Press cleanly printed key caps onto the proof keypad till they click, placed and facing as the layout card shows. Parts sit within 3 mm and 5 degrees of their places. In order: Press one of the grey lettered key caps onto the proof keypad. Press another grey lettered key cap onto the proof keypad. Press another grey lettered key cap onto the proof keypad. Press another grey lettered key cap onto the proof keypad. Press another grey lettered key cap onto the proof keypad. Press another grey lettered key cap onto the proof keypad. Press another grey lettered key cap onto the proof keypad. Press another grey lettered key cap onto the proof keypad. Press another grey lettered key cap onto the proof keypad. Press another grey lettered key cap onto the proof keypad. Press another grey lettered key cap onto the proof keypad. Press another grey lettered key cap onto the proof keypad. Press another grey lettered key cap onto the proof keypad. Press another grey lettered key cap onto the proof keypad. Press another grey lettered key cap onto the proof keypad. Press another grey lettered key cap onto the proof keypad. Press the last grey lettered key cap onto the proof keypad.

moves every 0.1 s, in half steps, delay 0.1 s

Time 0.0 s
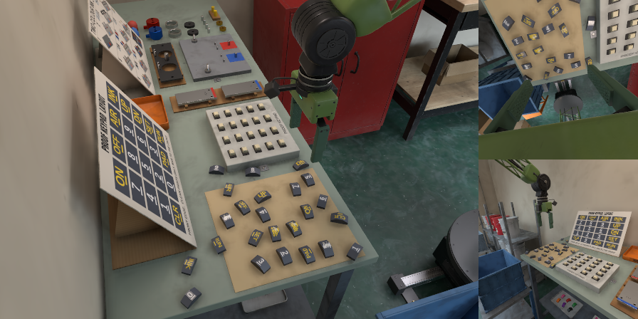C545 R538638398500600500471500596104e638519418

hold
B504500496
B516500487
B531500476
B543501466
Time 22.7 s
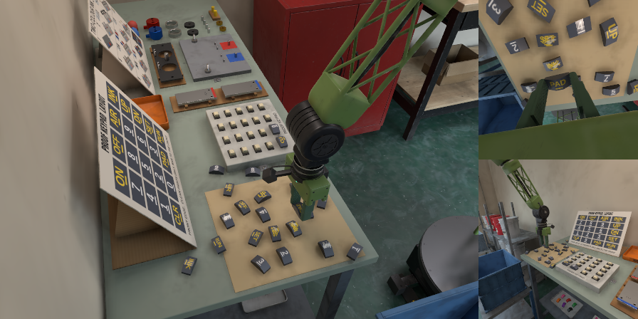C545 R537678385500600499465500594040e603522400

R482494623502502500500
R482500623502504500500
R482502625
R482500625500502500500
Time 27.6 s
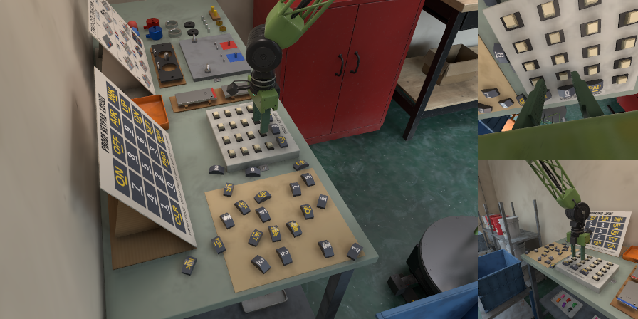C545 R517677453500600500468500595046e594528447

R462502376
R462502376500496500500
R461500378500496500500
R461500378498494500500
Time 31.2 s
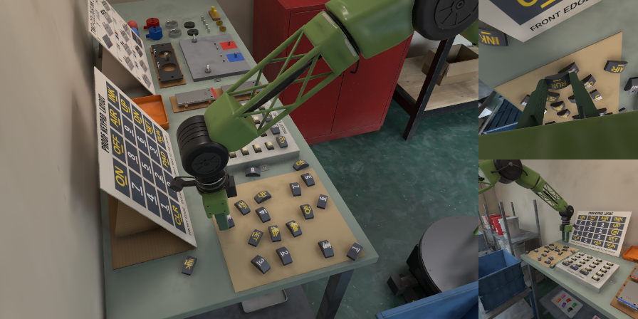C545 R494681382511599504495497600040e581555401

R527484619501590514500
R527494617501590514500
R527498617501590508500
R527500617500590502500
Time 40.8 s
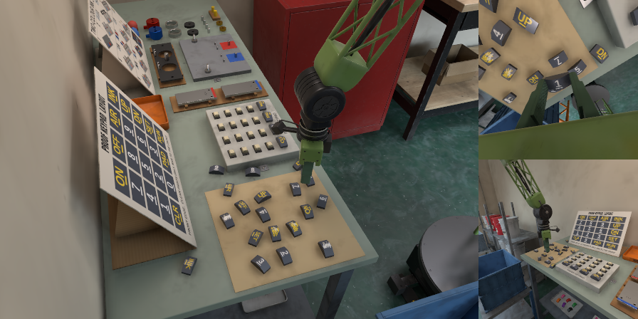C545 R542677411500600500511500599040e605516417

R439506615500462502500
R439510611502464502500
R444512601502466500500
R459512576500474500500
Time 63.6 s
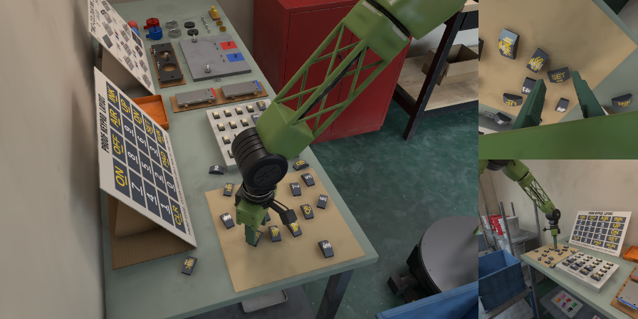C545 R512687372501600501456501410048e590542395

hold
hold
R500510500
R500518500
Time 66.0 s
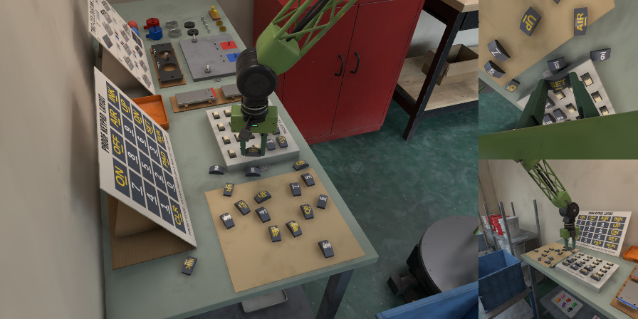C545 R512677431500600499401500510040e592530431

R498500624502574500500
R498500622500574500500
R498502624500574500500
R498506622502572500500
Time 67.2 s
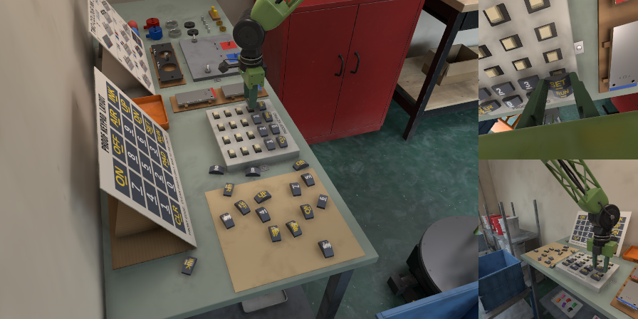C545 R511680488500600500471500596040e592536469

hold
R500508500
R498518502
R498524502
R500522500
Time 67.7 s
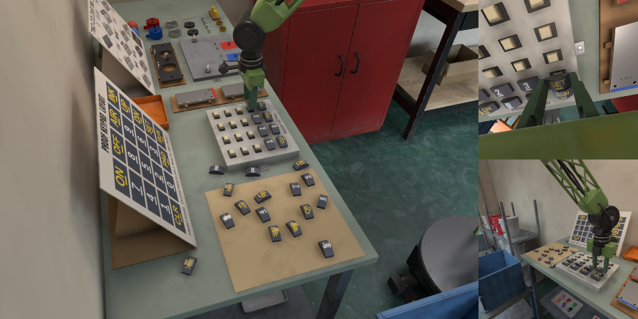C545 R511682488500600500471500596040e591537469

R502520498
R500520500
R500516500
R498516500
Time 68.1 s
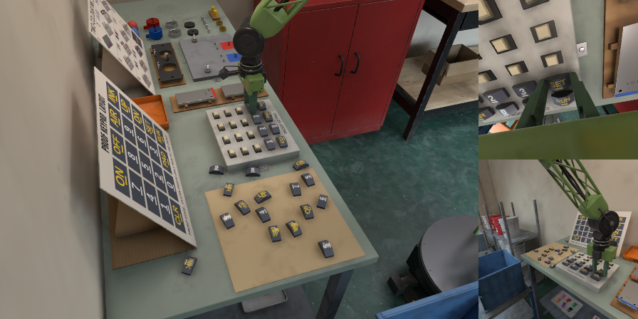C545 R511685488500600500471500596040e590539470

R498506500
R498496500
R498494500
hold
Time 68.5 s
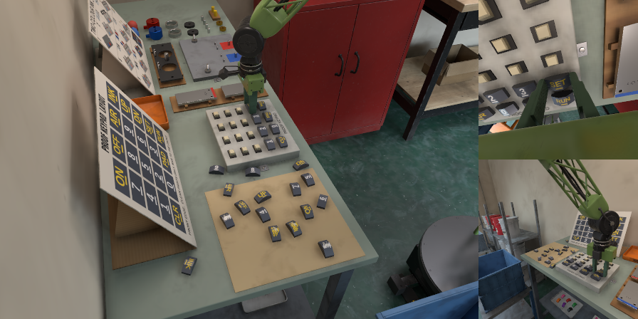C545 R511685488501600500471500596040e590539470

hold
R500500500500500500500
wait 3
R500500500500500500510
R500500500500500500506
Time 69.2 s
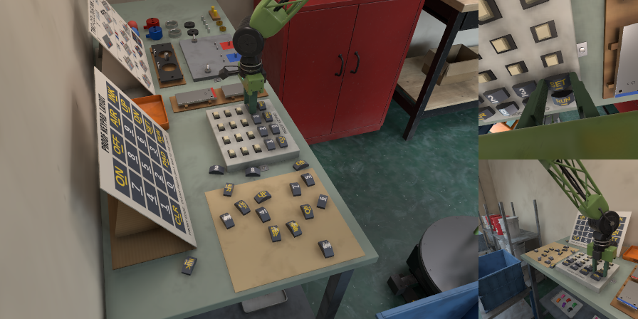C545 R511685488500600500471500596040e590539470

hold
hold
R500494500
R498478500
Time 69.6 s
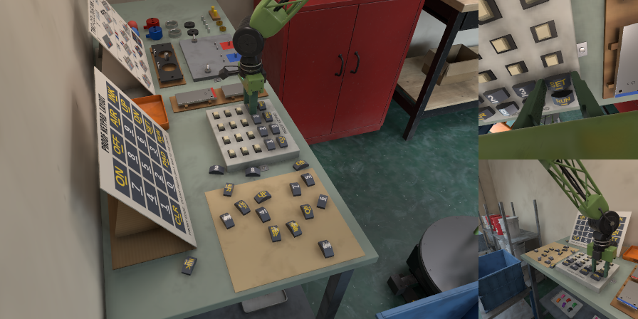C545 R511685488501600500471501596046e590539470

R498464498
R501464494
R502474478
R503484448500498500500
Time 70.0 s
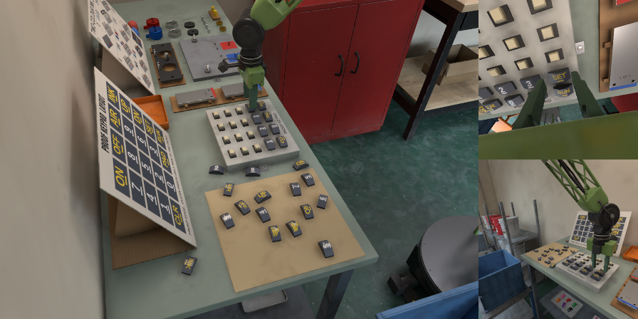C545 R511678487500600500471500596046e592536469

R504494416502496500500
R506500390500494500500
R508500374500494500500
R510498370500494500500
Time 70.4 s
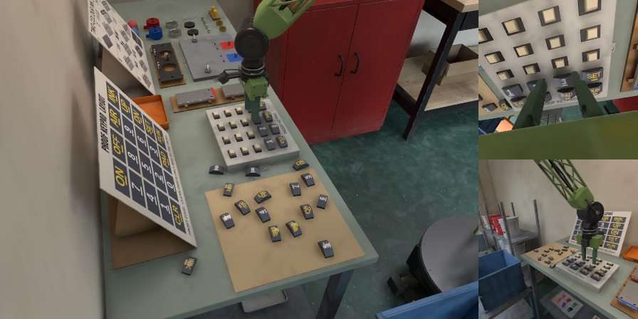C545 R512677467500600500468500595046e592532458

R508500370500494500500
R508500372500494500500
R508502370498494500500
R508502370498494500500
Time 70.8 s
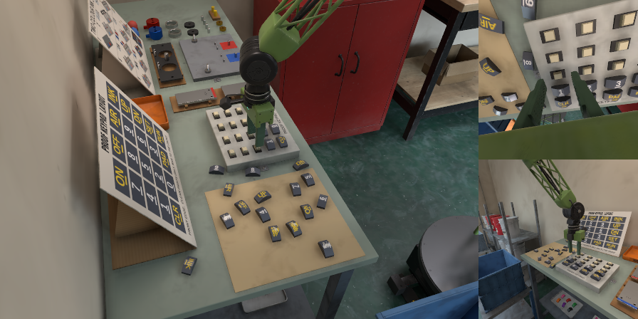C545 R514677439500600501464499593046e593529440

R508508370500494500500
R508520370500494500500
R508530372498494500500
R508538378498494500500
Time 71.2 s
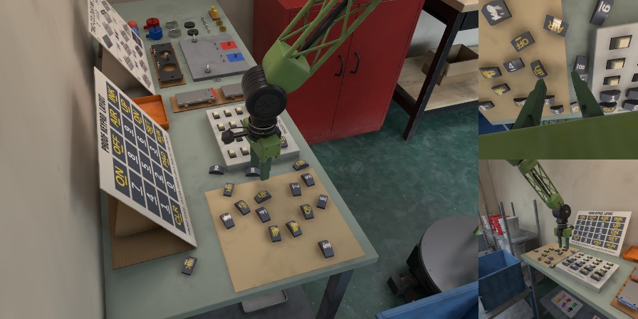C545 R516680410500600500459500591046e593530422

R506536392500494500500
R505528422
R504516456
R502504482
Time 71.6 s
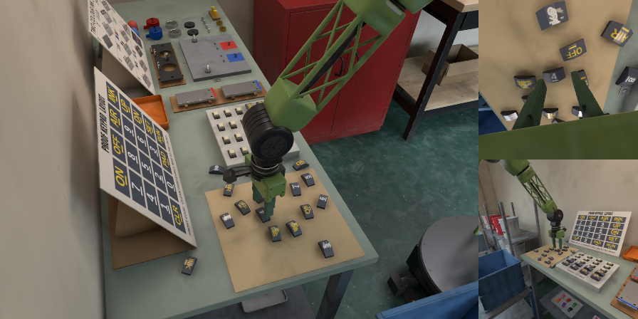C545 R517687390500600501456500590046e591536406

hold
hold
hold
hold
R500510502
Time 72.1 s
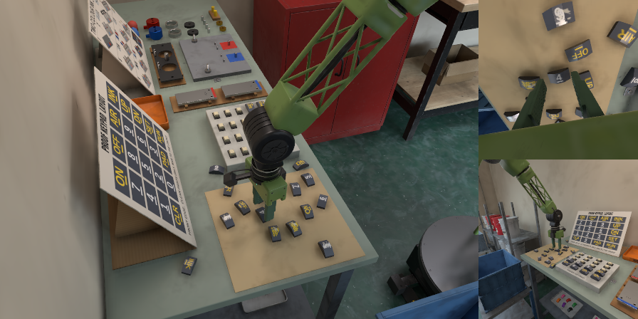C545 R517687388500600500457500590046e591537405

R500518504
R500524502
R502522500
R500516500
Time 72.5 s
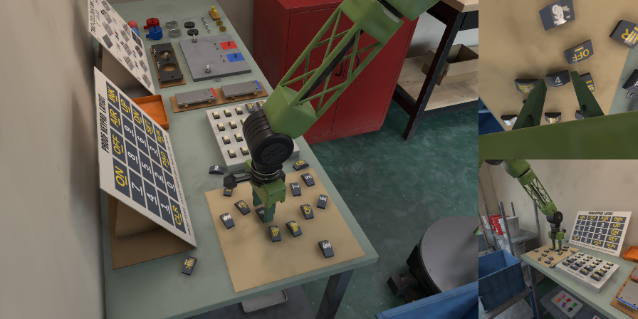C545 R517690389500600500457500590046e590539405

R500508500500498500484
hold
hold
hold
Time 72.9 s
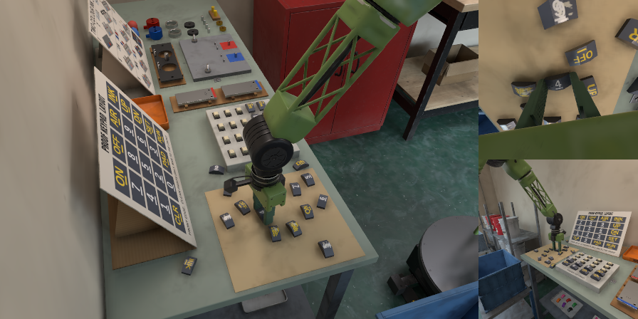C545 R517693389500600500456500590041e589540405

R500496500
R500480500
R500462502
R498448516500502500500
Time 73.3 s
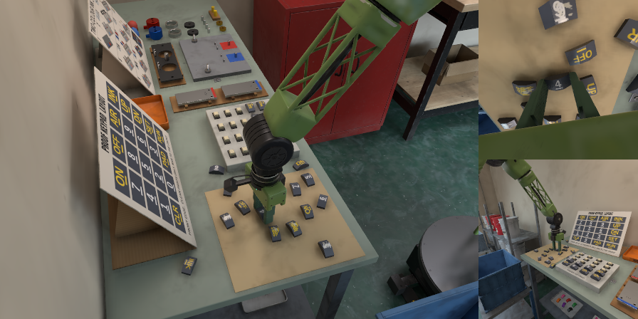C545 R517691389500600500456500590040e590539405

R499448534500504500500
R498460562500506500500
R498476586500508500500
R494490604500508500500
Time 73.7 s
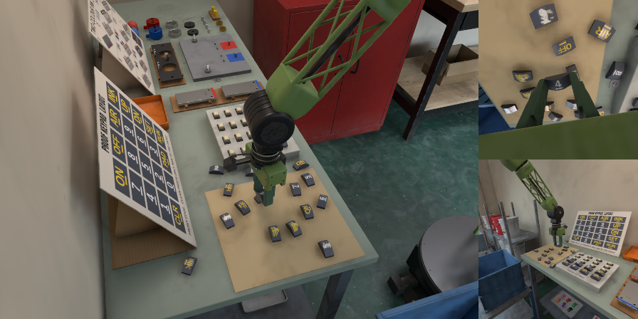C545 R517681396500600500458500591040e593532411

R494496608500508500500
R496500608500510500500
R496502608500510500500
R496500604500510500500
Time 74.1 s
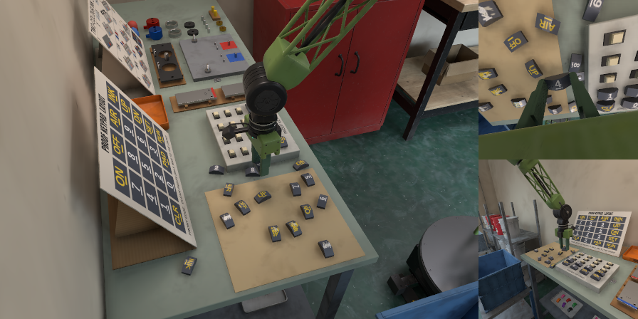C545 R516679419500600500465500593040e593530426

R497502596502508500500
R497502572502506500500
R498502544
R500500520500502500500
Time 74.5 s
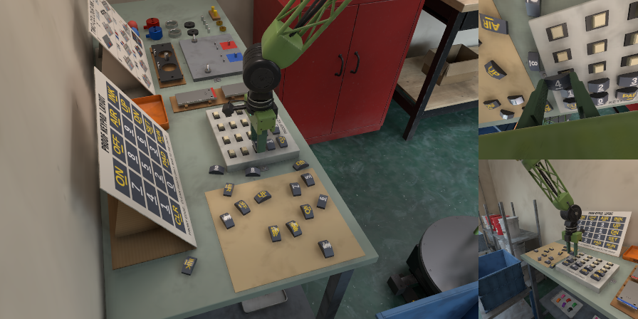C545 R515680440500600500470500596040e592530439

hold
hold
hold
R500510500
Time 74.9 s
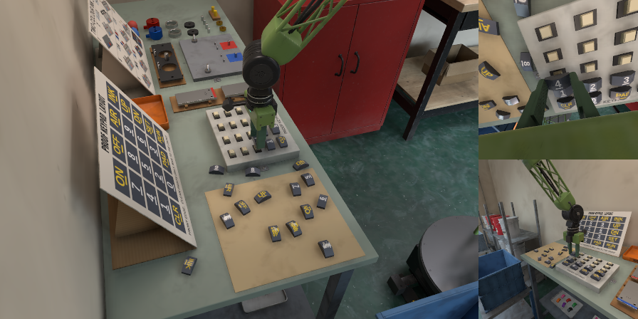C545 R515680442500600500471500596040e592530440

R500520500
R500524500
R500520500
R500518500
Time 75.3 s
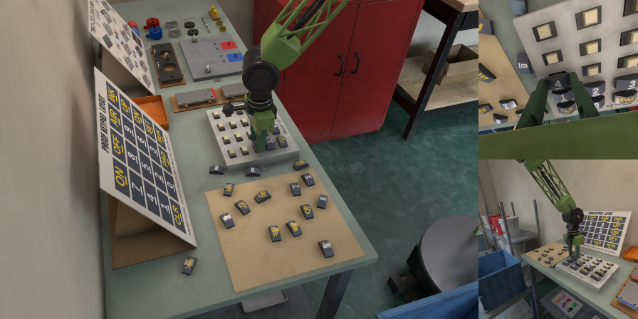C545 R515684442500600500471500596040e591532440

R500520500
R500516500
R500516500
R500506500
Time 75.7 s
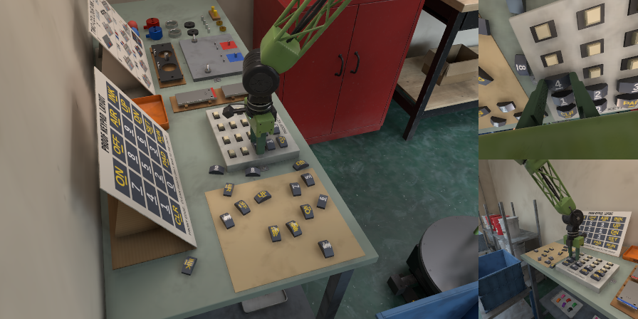C545 R515685442500600500471500596040e590534440

R500496500
R500494500
hold
hold
R500500500
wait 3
R500500500500500500510
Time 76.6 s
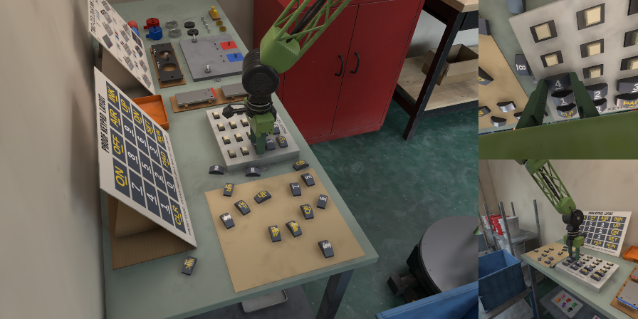C545 R515685442500600500471500596040e590533440

R500500500500500500506
hold
hold
R500494500
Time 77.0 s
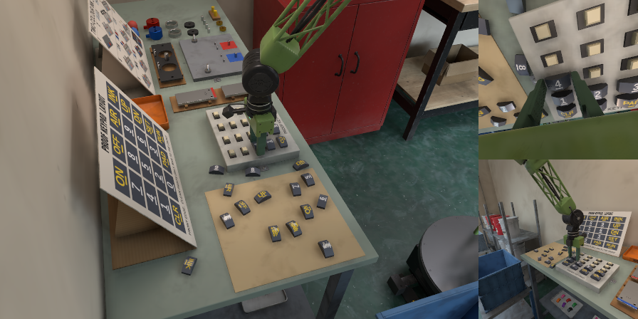C545 R515685442500600500471500596046e590533440

R500480500
R502468498
R504468496
R515478487
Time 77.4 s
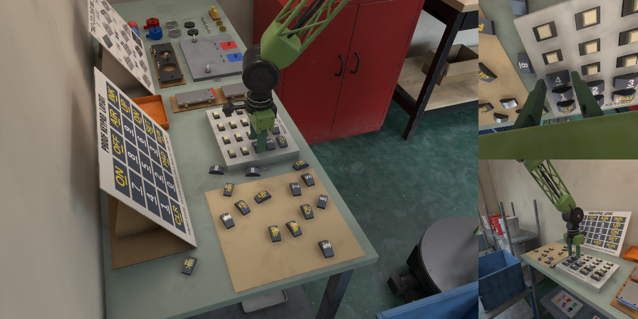C545 R516681442500600500471500596046e591531440

R541490470500498500500
R567502452500496500500
R586512436500494500500
R595524429500494500500
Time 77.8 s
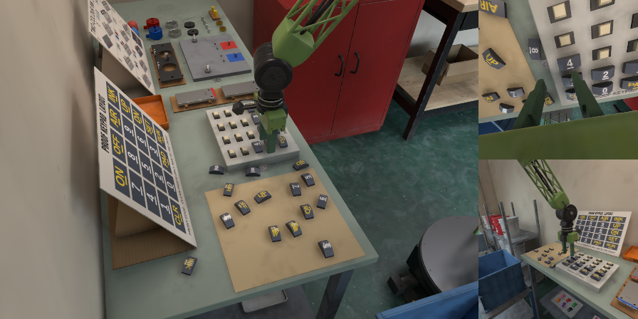C545 R524679436500600500470500595046e596525436

R597534429500494498500
R586532440500494498500
R560524458
R537514475500498500500
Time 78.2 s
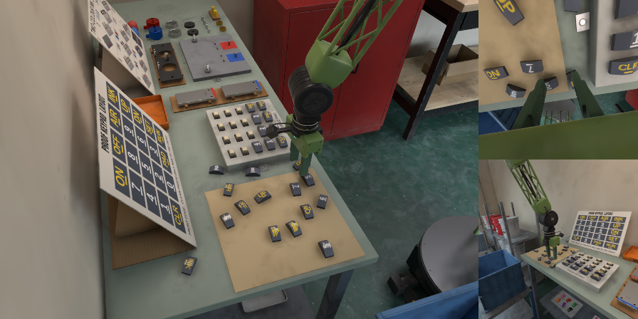C545 R544685421500600500465500594046e600521426

R515508489
hold
hold
hold
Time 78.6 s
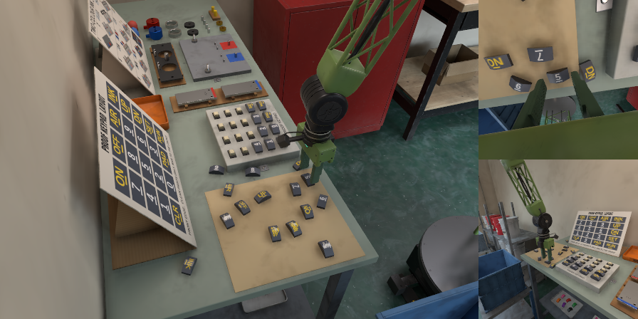C545 R549687418500600500465499594046e601520423

R500500500
R500504500
R500512500
R500520500
R500522500
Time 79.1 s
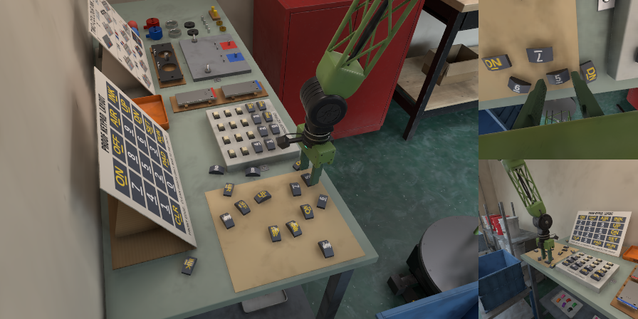C545 R549689418500600500465500594046e600521423

R500520500
R500514500
R500508500500500500484
hold
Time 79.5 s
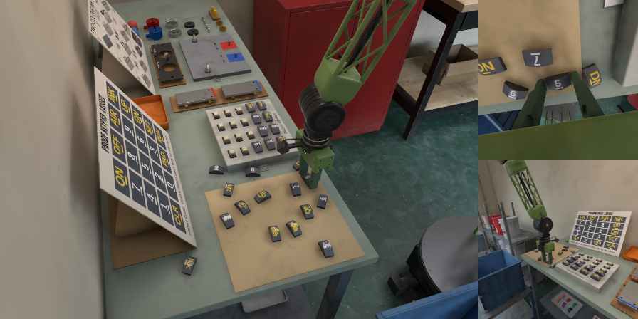C545 R549693418500600500465500594046e597524423

hold
hold
hold
hold
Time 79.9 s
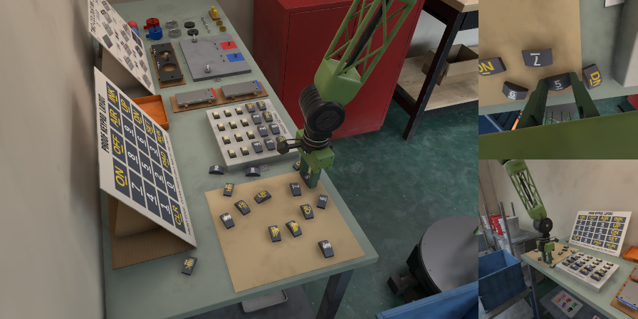C545 R549693418500600500465500594040e597525423

R500492500
R496472504
R487454515
R466442537500502500500
R442442557
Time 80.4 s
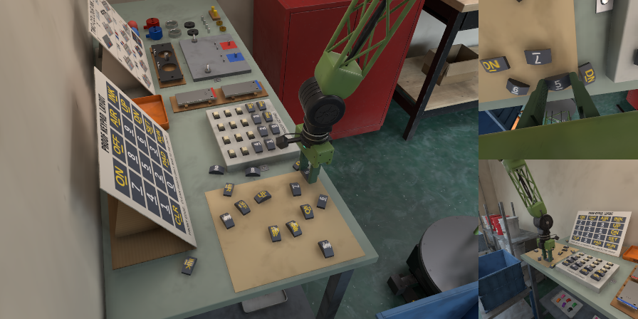C545 R548687419500600500465499593040e600521424

R427458575498504498500
R416476584500506500500
R411494588500506500500
R415502586500504500500
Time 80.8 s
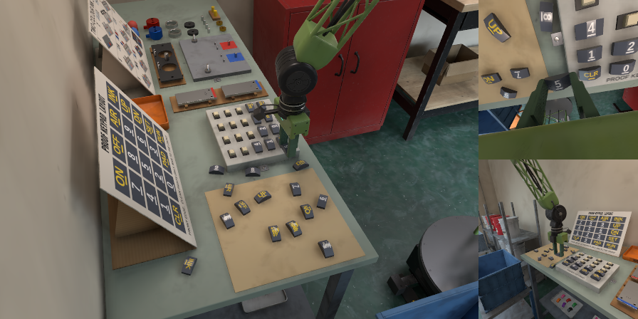C545 R532678435500600500467500595040e600521435

R418510585500504502500
R429510574502504502500
R449508551
R469506529
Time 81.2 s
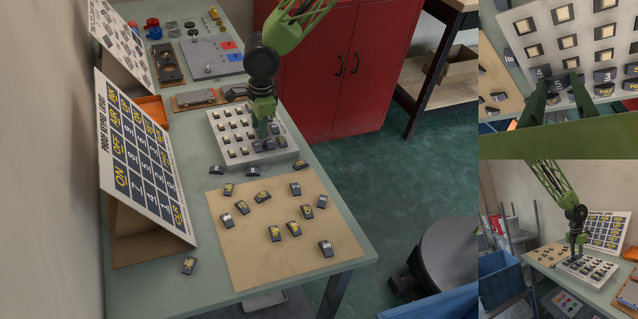C545 R515679453501600500471501596040e592530447

R487502513
R498502504500502500500
hold
hold
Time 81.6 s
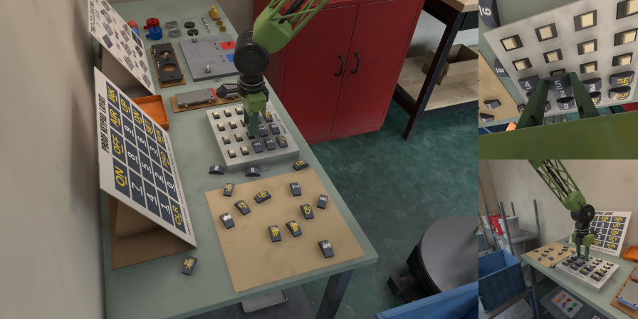C545 R511680457500600500471500596040e591533449

R500510500
R498520500
R498524500
R500520500
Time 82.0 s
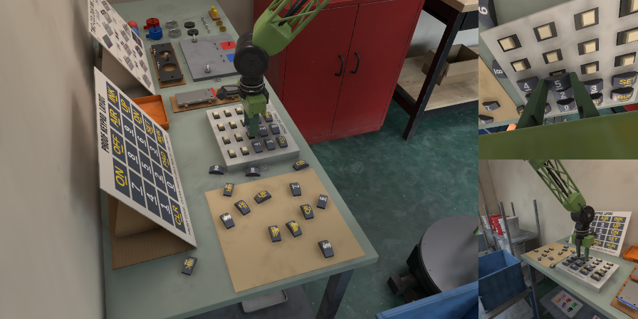C545 R511682457500600500471500596040e590534450

R502518500
R500518500
R500514500
R500516500
